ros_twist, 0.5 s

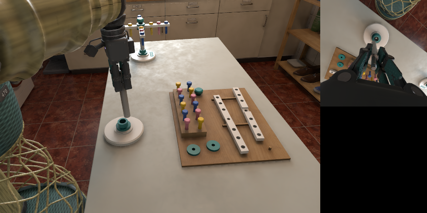R 556 -6 211, 1 0 -100, -26 97 0, 19. Base. Camera 624 -602 573, 6 78 -62, 99 -10 -2

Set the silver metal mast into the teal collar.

twist: {linear: {x: -0.029, y: 0.009, z: -0.030}, angular: {x: 0.01, y: 0.00, z: 0.01}}
gripper: {position: 0.000}
cmd_vel: {linear: {x: 0.000, y: 0.000}, angular: {z: 0.000}}
